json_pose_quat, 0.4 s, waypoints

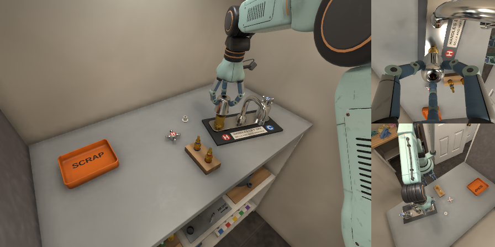R 479 -220 138, 1 0 -100, -76 65 0, 43, tips 0 -29 146, 24 15 146, -27 15 146. Base. Camera 122 237 490, 60 -48 -64, -59 -80 5
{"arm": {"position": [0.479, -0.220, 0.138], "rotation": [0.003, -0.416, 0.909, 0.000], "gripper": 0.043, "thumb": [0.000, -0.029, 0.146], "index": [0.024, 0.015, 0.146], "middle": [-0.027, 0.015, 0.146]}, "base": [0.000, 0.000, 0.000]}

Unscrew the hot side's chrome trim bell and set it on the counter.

{"arm": {"position": [0.493, -0.189, 0.171], "rotation": [0.001, -0.279, 0.960, 0.001], "gripper": 0.028, "thumb": [0.000, -0.013, 0.140], "index": [0.005, 0.005, 0.137], "middle": [-0.007, 0.002, 0.137]}}
